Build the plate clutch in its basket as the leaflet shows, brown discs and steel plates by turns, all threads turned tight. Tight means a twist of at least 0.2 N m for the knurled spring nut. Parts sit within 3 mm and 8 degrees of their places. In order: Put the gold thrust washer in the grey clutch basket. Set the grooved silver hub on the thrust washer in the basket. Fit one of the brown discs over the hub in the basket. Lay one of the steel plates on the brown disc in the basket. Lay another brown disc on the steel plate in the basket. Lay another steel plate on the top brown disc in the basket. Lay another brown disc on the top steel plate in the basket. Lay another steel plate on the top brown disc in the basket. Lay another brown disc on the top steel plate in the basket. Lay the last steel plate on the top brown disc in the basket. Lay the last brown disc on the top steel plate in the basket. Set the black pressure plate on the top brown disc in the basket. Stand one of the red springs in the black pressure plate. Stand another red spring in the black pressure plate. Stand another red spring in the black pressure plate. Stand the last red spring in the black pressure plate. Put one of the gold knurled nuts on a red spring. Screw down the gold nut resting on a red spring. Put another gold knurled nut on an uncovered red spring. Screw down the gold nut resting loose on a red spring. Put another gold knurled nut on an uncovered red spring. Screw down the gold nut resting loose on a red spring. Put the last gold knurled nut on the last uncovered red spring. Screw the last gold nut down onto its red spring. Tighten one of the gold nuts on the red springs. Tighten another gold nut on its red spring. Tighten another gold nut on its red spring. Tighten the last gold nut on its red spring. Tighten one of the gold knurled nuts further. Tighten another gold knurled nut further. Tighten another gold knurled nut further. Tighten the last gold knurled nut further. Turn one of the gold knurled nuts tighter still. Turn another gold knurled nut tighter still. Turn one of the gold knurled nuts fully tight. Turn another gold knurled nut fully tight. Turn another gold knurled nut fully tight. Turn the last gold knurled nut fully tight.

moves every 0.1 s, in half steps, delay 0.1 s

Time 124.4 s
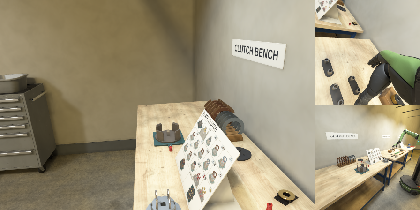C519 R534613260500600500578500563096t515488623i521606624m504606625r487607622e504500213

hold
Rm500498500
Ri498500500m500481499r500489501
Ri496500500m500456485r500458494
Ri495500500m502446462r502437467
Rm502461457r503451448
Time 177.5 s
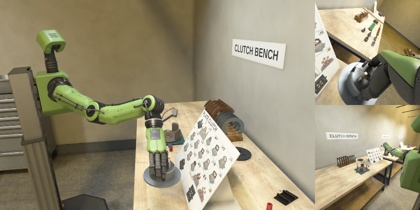C519 R496618420500600501502501400075t514506625i521593627m504598625r488594622e432586481

B500500474
hold
R504492512
hold
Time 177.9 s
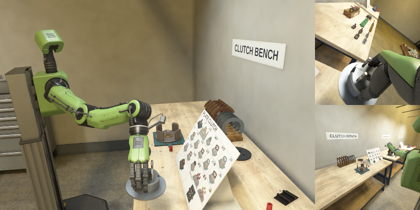C519 R485617409501600502495502400075t514506625i521593627m504598625r488594622e424585473

hold
hold
hold
R498490504
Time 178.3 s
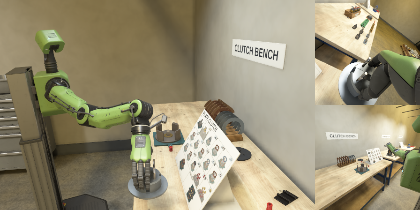C519 R486618410501600501496501400075t514506625i521593627m504598625r488594622e425585473

Rt504543491i499481501m500479498
hold
hold
R507494525501494504500
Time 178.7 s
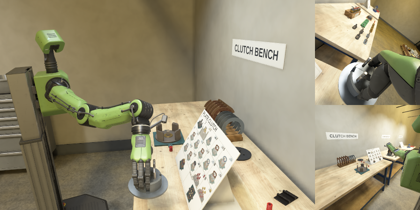C519 R486618410501600501496501400075t515506625i520593627m503598625r488594622e425585473

R519496552502486509500
R532500580503478513500
R536502595504472517500
R535504603504468517500
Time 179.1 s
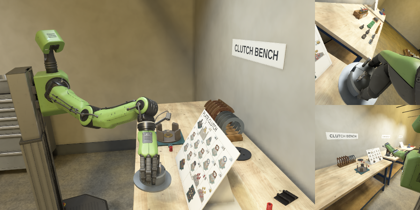C519 R491619421493600503507503400075t515506625i520593627m503598625r488594622e427588476

R530502607504468517500
R530502610504468515500
R527502609503468513500
R526502611500466510500t501543491
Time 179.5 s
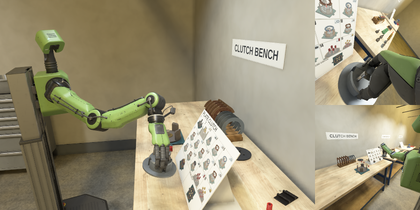C519 R498621443481598502530508405074t516506625i520594627m503598625r488594622e431595483

R521502612502466509500
R518502611502466506500
R518500611501466504500
R516500611501466502500t500543491i500480501m502479498
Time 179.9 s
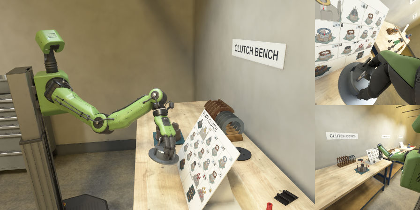C519 R502623466476597497552511415074t516506625i520594627m503598625r488594622e433603491

R514500612502466499500
R511502612500464497500
R508500615502464496500
R507498613503466495500
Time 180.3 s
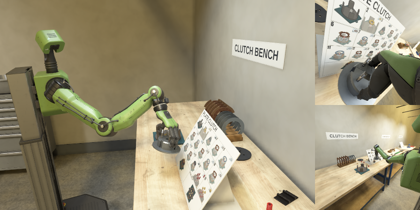C519 R505625488478597491572510431074t515506625i521593627m505598625r488594622e434611500

R507498613505466493500
R504498613505466491500
R501498612505468491500
R501496612507468489500
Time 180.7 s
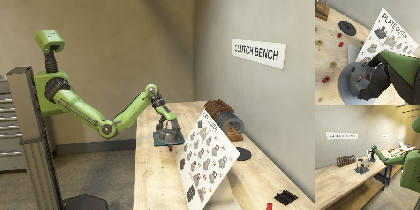C519 R507627511486598490587508452074t515506625i521593627m505598625r488594622e434618510

R501494612508468488500
R500494614510470490500
R498496612511470491500
R498496612511470491500
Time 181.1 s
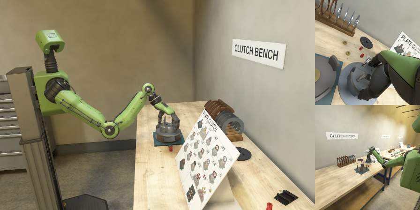C519 R507627534495600494596503473074t514506625i521593627m505598625r488594622e433624521

R498498612511472491500
R499500607511474494500
R501504597510476497500
R502508576507482499500
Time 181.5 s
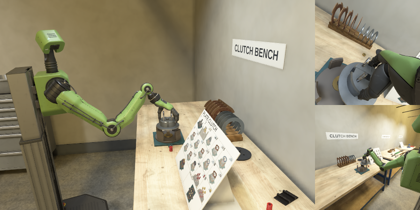C519 R508629557500600501600500493074t514506625i521593627m505598625r488594622e432627535

R500510551506488501500
R499504527
hold
hold
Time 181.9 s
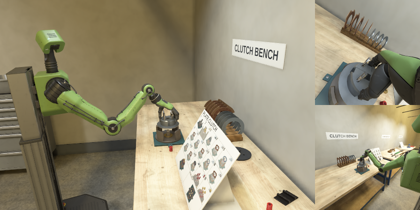C519 R508632566499600504600501501074t514506625i521593627m505598625r488594622e431628542

Rt504543492i499481502m500479499
hold
hold
hold
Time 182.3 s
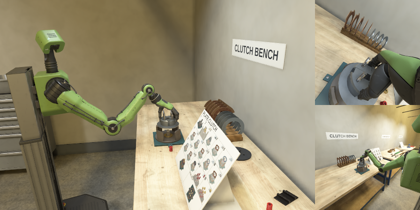C519 R508632566499600504600500500075t514506625i521595627m504598625r488594622e431628542

R494490499
hold
hold
hold
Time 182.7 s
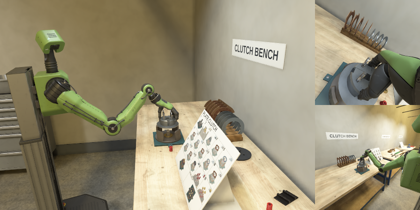C519 R508631566500600504600500500075t514506625i521594627m504598625r488594622e431628542

R498494501
R498498501
R498502501
R497504500
R497504500
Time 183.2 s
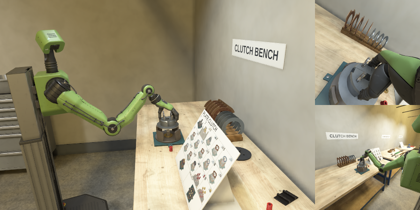C519 R508633566499600504600500500075t514506625i521594627m504598625r488594622e430629542

R497504500502500499500
R498504501
R498504501
R496504501502500499500
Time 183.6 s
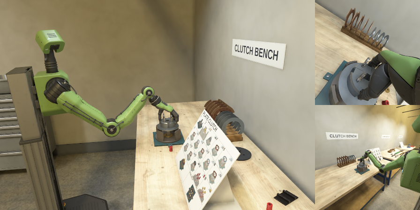C519 R508635566500600504600500500075t514506625i521594627m504598625r488594622e429630541

R496504501
R497504500500500497500
R498502501t505543491
R497504500
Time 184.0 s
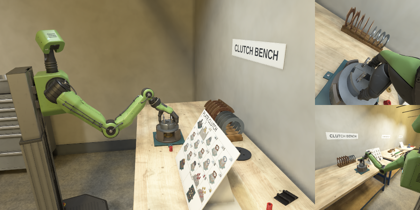C519 R508638566501600504600499500075t514506625i521594627m504598625r488594622e428631541

R498504501
R497506500
R496504501502500499500
R496504501
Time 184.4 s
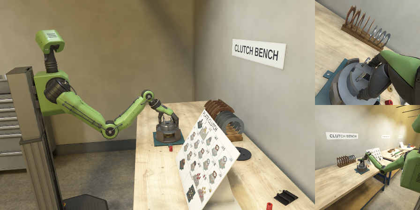C519 R508640566501600504600499500075t516506625i521594627m504597626r488594622e427633540

R498502501
R498504501t502543491
R498504501
R498504501
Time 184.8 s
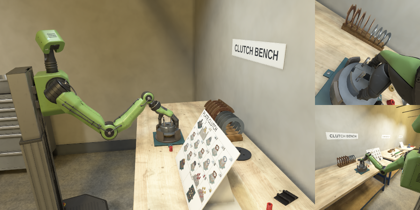C519 R508643566501600505600499500075t515506625i521594627m504597626r488594622e426634540

R498504501
R497506503
R496504501
R497504500
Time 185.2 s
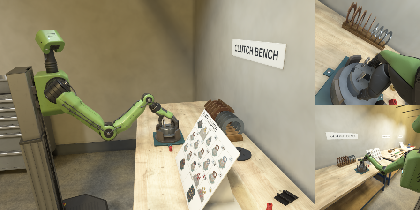C519 R508645566501600505600499500075t515506625i521594627m504597626r488594622e425635540

R498504501
R498504501
R498502501
R497504500
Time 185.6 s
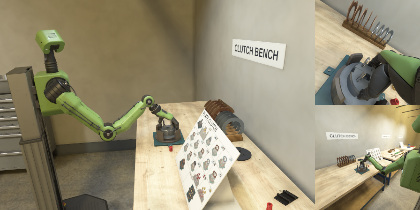C519 R508647566501600505600499500075t515506625i521594627m504597626r488594622e424636539

R496504501
R496504501
hold
R498496501501502502500
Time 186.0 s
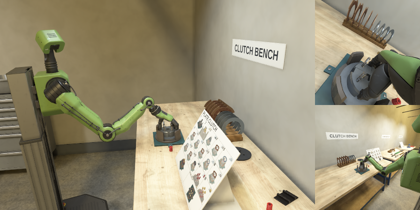C519 R508649566502600505600498500075t515506625i521595627m504598626r488594622e423636539

hold
hold
R497502500t502529497i499487502m501486500
Rt500507500i500497500m500497500
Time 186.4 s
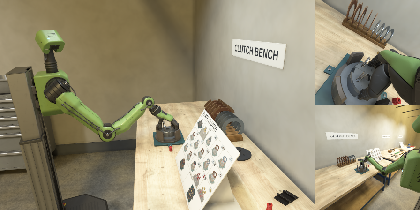C519 R508649566501600505600499499075t514506625i521595627m504598626r488594622e423636539

Rt500499500i500501500m500501500r500501500
Rt500498500i500501500m500502500r500503500
Rt500497500m500503500r500504500
Rt500494500i500501500m500505500r500506500
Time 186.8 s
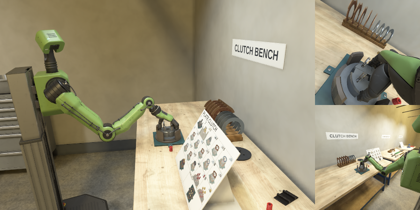C519 R508649566501600505600499499080t514504625i521597627m504600626r488596622e423636539

R498502501t501487499i500504499m500505500r500505500
Rt501487498i500507498m500502500
R498494501t501495499i500508497m500498499
R500474500i500505498
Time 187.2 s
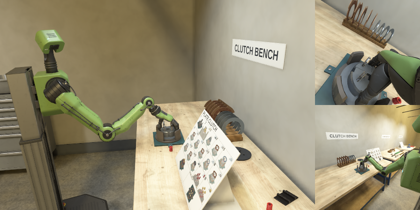C519 R508649566501600505600499499096t515490624i521603625m504604626r488601622e423636539

R500452500499500498500t500502501i500502500m500498500
R500438500
R500436500i501500500
R498444501i500497501
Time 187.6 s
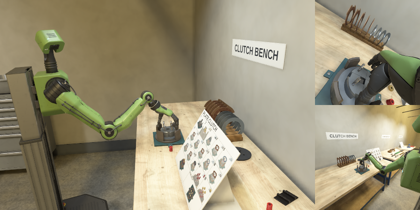C519 R508639566502600505600498499096t515492624i521605624m504602625r488602622e426634540

R498458501i500496501
R500478500
R500492500
hold
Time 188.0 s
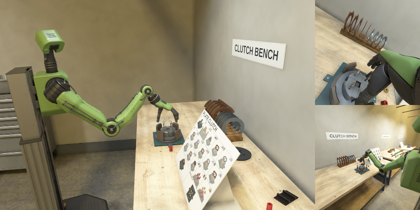C519 R508632566502600505600498499094t515492624i521601625m504602625r488602622e429630541

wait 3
R500502500
R503502500
hold
R500500500
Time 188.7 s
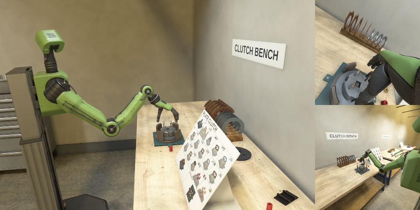C519 R508632566501600505600499499094t515492624i521601625m504602625r488602622e429630541

hold
hold
Ri500501500
Rt500499500i501502500m501501500r499491501
Rt500497499i502503499m501503500r500462492
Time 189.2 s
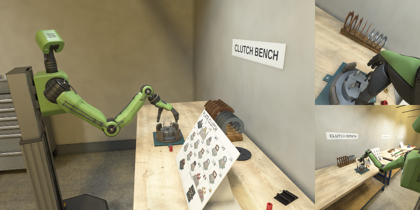C519 R508632566502600505600498499095t515492624i521602625m504602625r488601622e429630541

Rt500496499i502503499m502504500r502441464
Rm502504500r503454448
Ri501504499
hold
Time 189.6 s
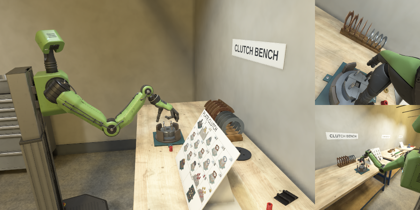C519 R508632566502600505600498499096t515488623i523603625m506606626r490540578e429630541

Rr500499494
Rt500505501i500499500m500498499r500501496
R489498493498496491500t500511501i500490501m500490500
R472498481495492478500t500514501i500486501m500488500
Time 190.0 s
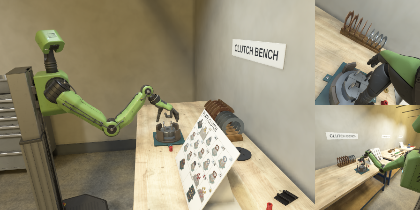C519 R508632566502600505600498499096t515491624i523604625m506605625r490540567e429630541

R449496459489490465500t500513500i500487500m500488500
R431494440485488456500t500512500i500489500m500488500
R428498424483490454500t500513500i500488500m500488500
R435502414482494458500t500514500i500488500m500488500
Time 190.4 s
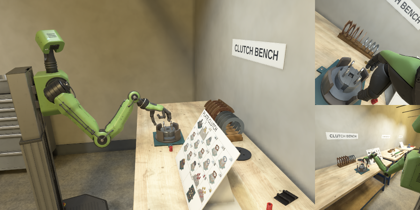C519 R498631556528596498596472508064t515508624i523586625m506588625r490541567e418641530

R448508408481494464500t500512500i500488500m500488500
R461514405479492468500t500510500i500488500m500488500
R477520411481488474500t500509500i500488500m500488500
R492522417483484483500t500509500i500488500m500488500
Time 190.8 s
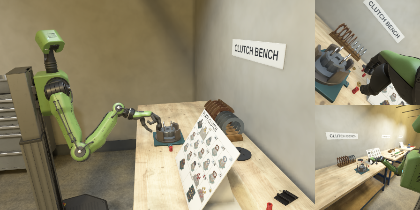C519 R489633536553584487584450519034t515523625i523570626m506573625r490541567e399643498

R505524421487478490500t500509500i500494500m500493500
R515524426487474497500t500504500i500496500m500495500
R524522434488470504500i500499500m500499500
R532514438489470512500t500505498i500495499m500496499r500500499
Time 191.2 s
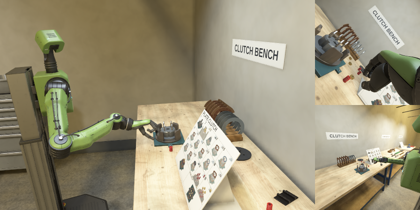C519 R491637520560579488577448537016t515531625i523562626m506563625r490541567e392615464

R540506442491468518500t500502500i500499500m500498500
R545496445489468522500t500506499i500497499m500497499
R551480448489468524500t500499500i500502500m500500501
R555462453486466527500t500498500
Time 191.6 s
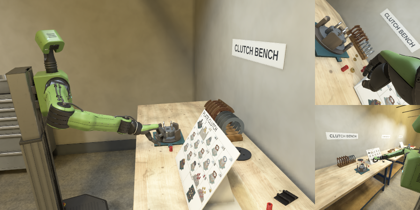C519 R499638508551586495571461558008t515536624i523558625m506560625r490541566e402578457

R555444460486466527500
R549432468485466525500
R538424474485468523500m500500499
R526426479487472519500
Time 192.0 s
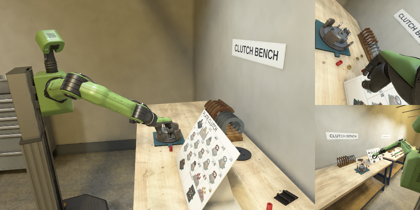C519 R509627500536593496560480577013t515533624i523561625m506561626r490541566e416552468

R514438486490478513500
R507460492493486508500
R503482497
hold
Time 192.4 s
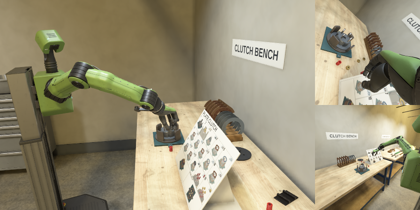C519 R512616497529596495550490586013t515533624i523561625m506561625r490541566e422543477

hold
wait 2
B503500502
B511500510
B525500523
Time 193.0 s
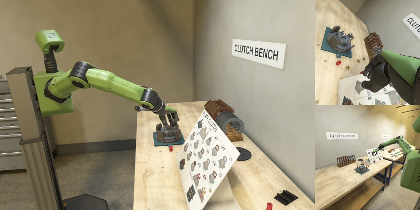C519 R512616497529596495550490586013t515533624i524561625m506561625r490541566e423543478

B539501536
R509506508 B550502546
R507504510 B558503552
B563503555
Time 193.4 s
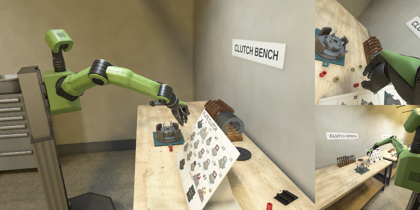C519 R531616519529596498542490590013t515533624i523561625m506561625r490541566e444543492

B564503556
B561503554
B555503549
B546502541
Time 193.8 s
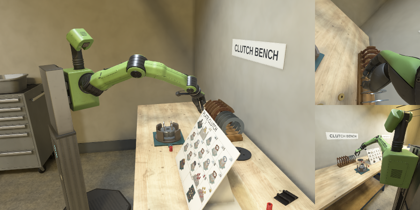C519 R560616564529596502527490596013t515533624i523561625m506561625r490541566e478543522

B534501529
R493496494 B520501517
R494496489 B508500509
R495496491 B501500515
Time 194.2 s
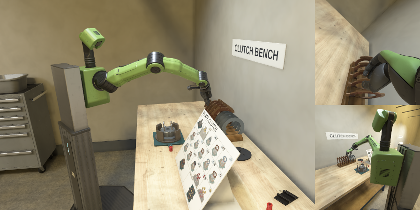C519 R574616592528596504518490598013t515533624i524561625m506561625r490541566e496543542

R497496497 B499500532
B499500551
R501500510 B500500560
B500500560
